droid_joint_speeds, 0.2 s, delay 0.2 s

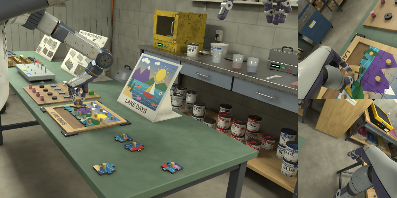R joints 110 17 -82 83 -106 91 -116, 607 -13 468, 0 0 -100, 100 0 0, 96, tips 15 -12 123, 21 106 124, 4 106 125, -13 107 122, -28 104 102. L joints 54 84 -85 79 -95 96 -11, 289 637 63, 0 0 -100, 99 -12 0, 1, tips 15 -35 125, 17 -56 126, 7 -45 63, -10 -42 56, -22 -41 51. Torso joints 791. Camera 247 -568 478, 27 91 -31, 96 -26 7

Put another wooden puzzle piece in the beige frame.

[-0.01, -0.01, 0.00, -0.03, 0.00, -0.01, -0.02, 0.00, 0.000, 0.000, 0.000, 0.000, 0.000, 0.000, 0.000, 0.000, 0.000, 0.000, 0.000, 0.000, 0.000, 0.000, 0.000, -0.25, 0.28, -0.20, 0.23, -0.47, -0.66, -0.55, 1.00, 0.000, 0.000, 0.000, 0.000, 0.000, 0.000, 0.000, 0.000, 0.000, 0.000, 0.000, 0.000, 0.000, 0.000, 0.000, 0.000]
